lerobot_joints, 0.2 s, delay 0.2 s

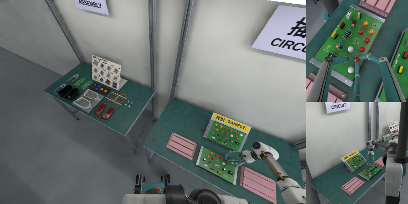R joints 93 102 -116 93 115 -71 10, 278 -602 796, 2 44 -90, 88 -43 -19, 13, tips 0 -12 198, 12 5 198, -11 7 196. Torso joints 365. Base. Camera 71 -19 1881, 59 1 -81, 0 -100 -1
{"j1.pos": 93.4, "j2.pos": 102.1, "j3.pos": -115.9, "j4.pos": 93.3, "j5.pos": 115.2, "j6.pos": -70.6, "j7.pos": 9.8, "grip.pos": 7, "thumb_x.pos": 0.0, "thumb_y.pos": -12.0, "thumb_z.pos": 197.6, "index_x.pos": 12.3, "index_y.pos": 5.4, "index_z.pos": 198.3, "middle_x.pos": -10.6, "middle_y.pos": 7.1, "middle_z.pos": 196.3, "t1.pos": 365.4, "forward.pos": 0.0, "left.pos": 0.0, "turn_left.pos": 0.0}

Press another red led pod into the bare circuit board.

{"j1.pos": 93.2, "j2.pos": 101.6, "j3.pos": -116.4, "j4.pos": 92.8, "j5.pos": 116.3, "j6.pos": -70.6, "j7.pos": 9.2, "grip.pos": 24, "thumb_x.pos": 0.0, "thumb_y.pos": 18.9, "thumb_z.pos": 183.5, "index_x.pos": -26.6, "index_y.pos": -15.9, "index_z.pos": 176.2, "middle_x.pos": 27.7, "middle_y.pos": -16.2, "middle_z.pos": 176.1, "t1.pos": 365.3, "forward.pos": 0.0, "left.pos": 0.1, "turn_left.pos": 0.0}
